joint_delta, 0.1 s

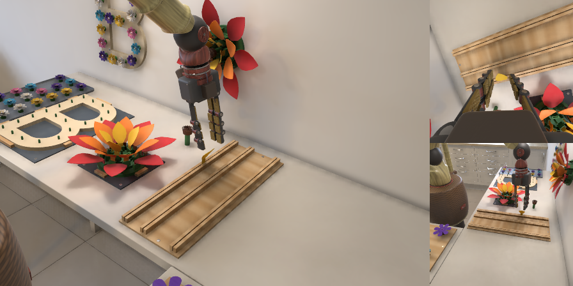R joints 1 19 31 79 -13 43 101, 690 -47 103, 13 -15 -98, -99 4 -14, 41. Torso joints 214. Base. Camera 53 -737 647, 59 62 -51, 74 -66 6

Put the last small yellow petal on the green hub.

R501508503497498492501500 B500500500
